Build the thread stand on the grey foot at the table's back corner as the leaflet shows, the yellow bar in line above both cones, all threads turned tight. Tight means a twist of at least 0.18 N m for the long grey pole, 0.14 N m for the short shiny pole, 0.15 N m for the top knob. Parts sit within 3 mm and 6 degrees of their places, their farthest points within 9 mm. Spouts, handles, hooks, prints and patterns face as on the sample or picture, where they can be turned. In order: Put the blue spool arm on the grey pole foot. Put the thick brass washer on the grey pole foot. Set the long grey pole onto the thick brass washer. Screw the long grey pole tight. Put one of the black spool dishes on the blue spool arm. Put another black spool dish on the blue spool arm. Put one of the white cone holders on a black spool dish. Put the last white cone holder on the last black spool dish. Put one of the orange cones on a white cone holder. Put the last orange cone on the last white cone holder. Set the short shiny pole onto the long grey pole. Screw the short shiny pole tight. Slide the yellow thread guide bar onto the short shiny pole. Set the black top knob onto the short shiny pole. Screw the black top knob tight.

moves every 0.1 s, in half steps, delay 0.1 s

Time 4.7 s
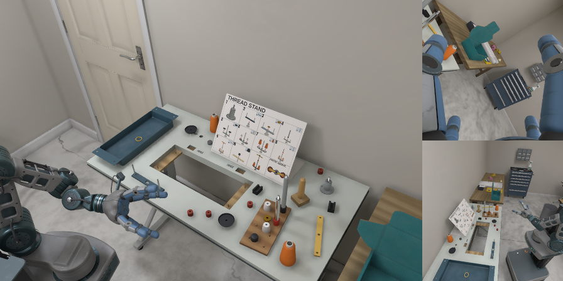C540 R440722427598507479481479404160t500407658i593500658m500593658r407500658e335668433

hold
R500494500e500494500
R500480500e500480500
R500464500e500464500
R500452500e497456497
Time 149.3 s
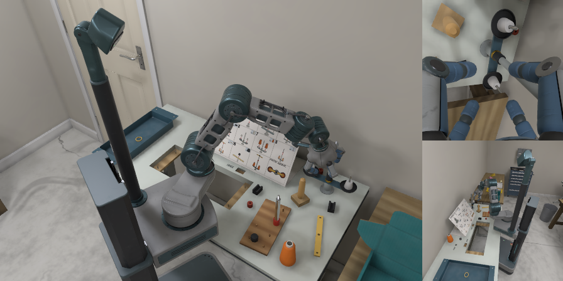C540 R590751502533590529590460520070t500456657i544500658m500544657r456500657e504662488

R400512575511502496500e409482534
R400510575511500498500
R402508577511500498500
R402506577512502501500
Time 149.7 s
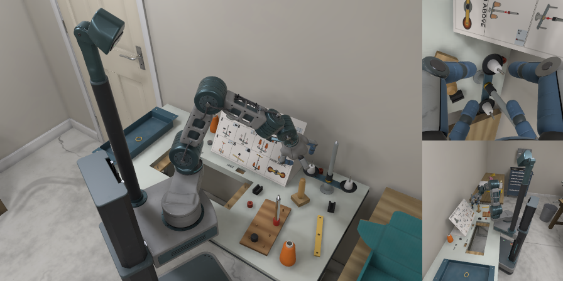C540 R569753518537586536588456516070t500456657i544500658m500544657r456500657e486658494

R401502579512502502500
R403500580509500504500
R403498580507500504500
R403496582507500504500
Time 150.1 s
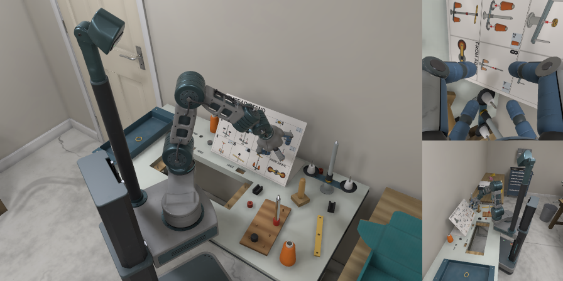C540 R548753535536584541589456511070t500456657i544500658m500544657r456500657e469655498

R403494582507500504500
R403492582507500506500
R403490582505500507500
R403488582503500507500
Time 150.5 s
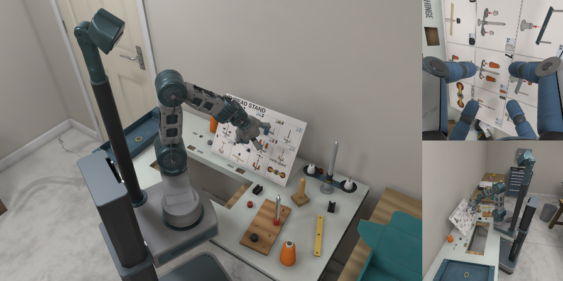C540 R527751553533583545591459509070t500456657i544500658m500544657r456500657e454654499

R405486584503500505500
R405484584501500504500
R405482584501500504500
R405480582499500504500
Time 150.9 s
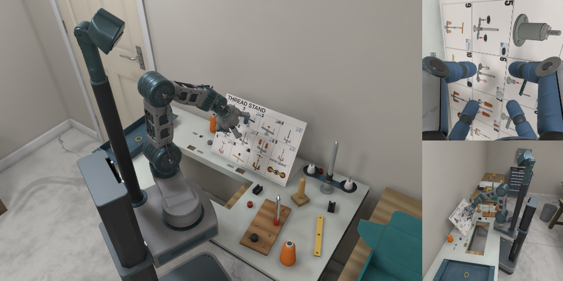C540 R510748568531583546592461508070t500456657i544500658m500544657r456500657e446654499

R405480584497502505500
R408480587e474508525
R412484590497502503500
R418492587496502501500
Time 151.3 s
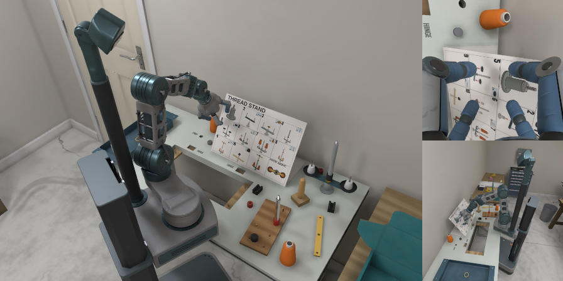C540 R487744589529585544593465507070t500456657i544500658m500544657r456500657e439655503

R433504586496502501500
R454524580496502499500
R476542573498502500500
R499562561
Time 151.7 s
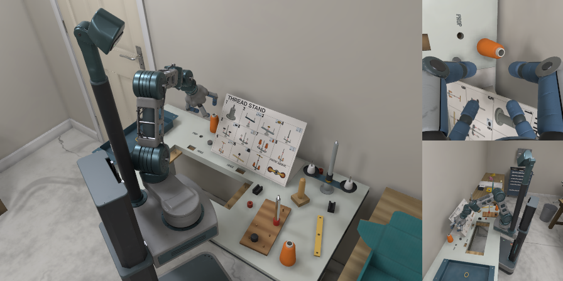C540 R477748606530587540593465507070t500456657i544500658m500544657r456500657e439660518

R516572550500500500500
R521566537
R519550526
R512528513
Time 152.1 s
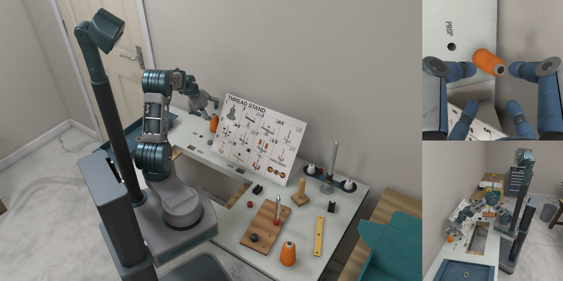C540 R479761614530587539593465507070t500456657i544500658m500544657r456500657e442666528

hold
hold
hold
hold
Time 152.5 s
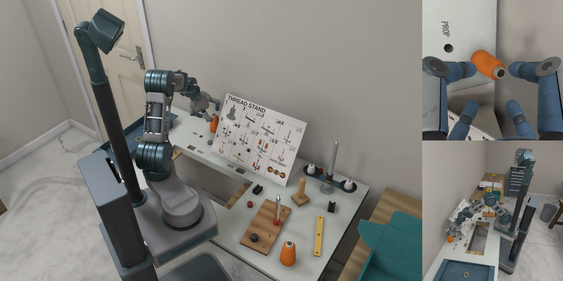C540 R480763615530587540593465507070t500456657i544500658m500544657r456500657e443667531

R505514505
R509532514
R516548522
R519554525
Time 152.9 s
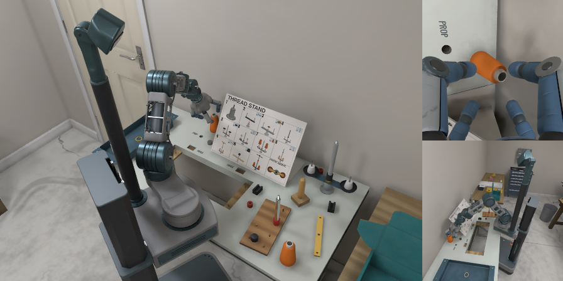C540 R482769618530587540593465507070t500456657i544500658m500544657r456500657e445671535

R519554525
R515548524
R513540517
R510530512
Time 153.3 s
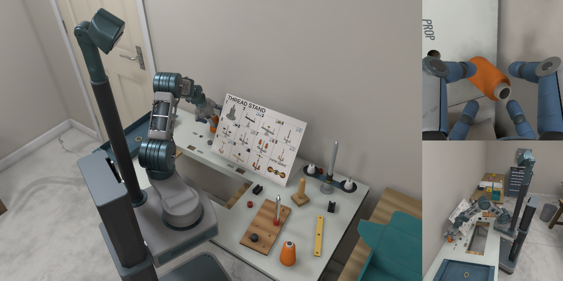C540 R485779622530587540593465507070t500456657i544500658m500544657r456500657e449678543

R507514508
hold
hold
hold
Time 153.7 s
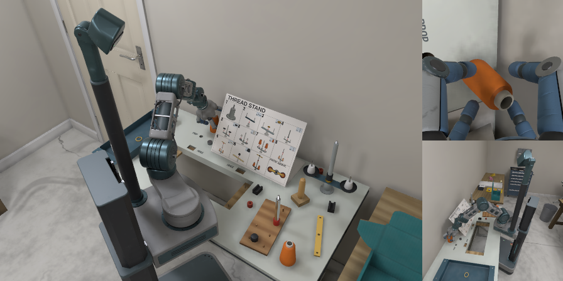C540 R486781623530587540593465507070t500456657i544500658m500544657r456500657e450679544

hold
Rt500511500i488500500m500488500r511500500
hold
Rt500512500i488500500m500488500r511500500
Rt500511500i489500500m500488500r511500500
Rt500502500i496500499m500496499r503500500
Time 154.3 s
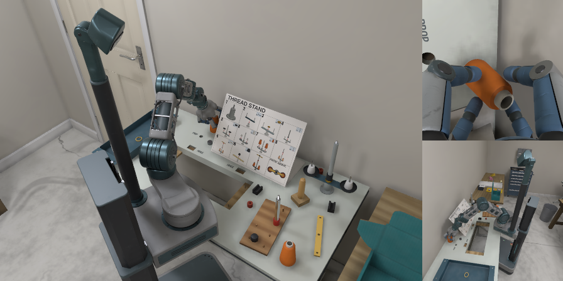C540 R486781623530587540593465507047t500467658i532500658m500533658r467500657e450679544

Rt500506497i490500495m500488495r510500496
Rt500511494i481500491m500480490r518500492
Rt500514493i479500490m500477489r521500490
Rt500513494
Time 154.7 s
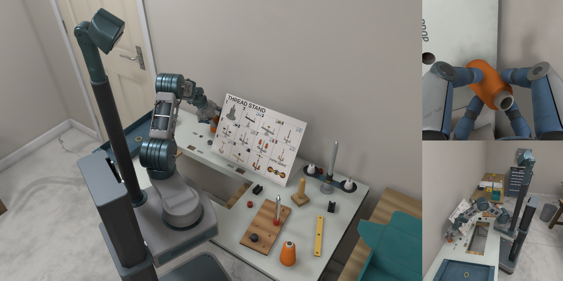C540 R486781623530587540593465507043t500469657i530500657m500531657r469500657e450679544

hold
R500488498r519500491
R498464498
R491434492
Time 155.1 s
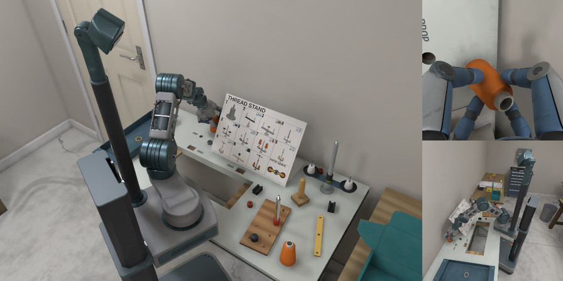C540 R486780623530587540593465507043t500469656i529500656m500531657r469500657e450677543

R479406483498502500500
R471392465
R468392446498502498500e459446424
R479402424497504497500e461448414
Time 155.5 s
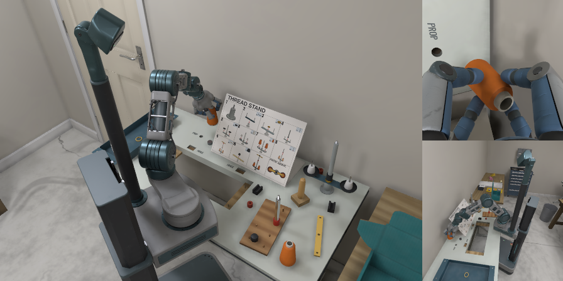C540 R482760618530587539593465506043t500469656i529500656m500531657r469500657e443666530

R491416408496506499500e468450407
R510434394494506499500e477456405
R526452385494506499500
R543466384494506499500
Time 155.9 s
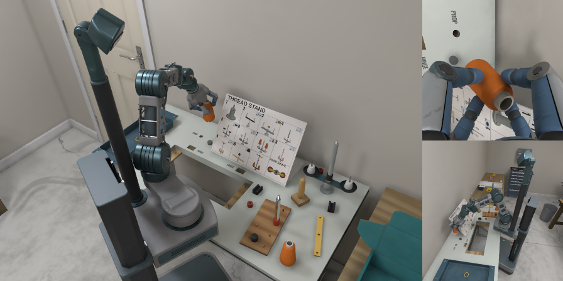C540 R481744598533587536593464504043t500469656i529500656m500531657r469500657e438657510

R557478385494506499500
R569488388494506499500t500512495i481500492
R576494391494506499500
R585496397494506499500
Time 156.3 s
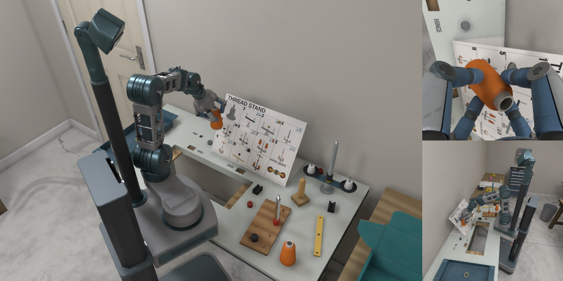C540 R493740574535588533593463502043t500469656i529500656m500531657r469500657e437653495

R590500405496506499500
R595502410496506499500
R598502414496506499500
R603502420496506499500
